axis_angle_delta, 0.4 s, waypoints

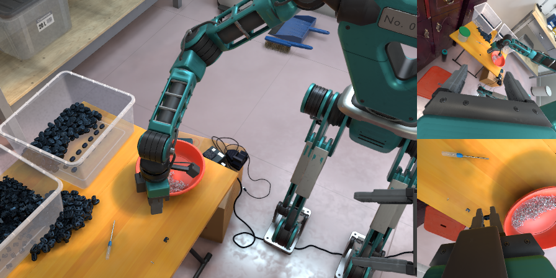R 428 -400 64, 12 -2 -99, -70 -71 -7, 17. L 465 35 414, 5 -81 -58, -84 -35 41, 82. Camera 833 -17 954, -56 -32 -76, -51 86 1

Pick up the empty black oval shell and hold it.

right position: 1.2 3.7 7.0; rotation: -0.15 -0.65 0.75 17.6; gripper: 0.0
left position: -1.5 -2.8 -3.9; rotation: -0.84 -0.23 0.50 16.7; gripper: 2.4
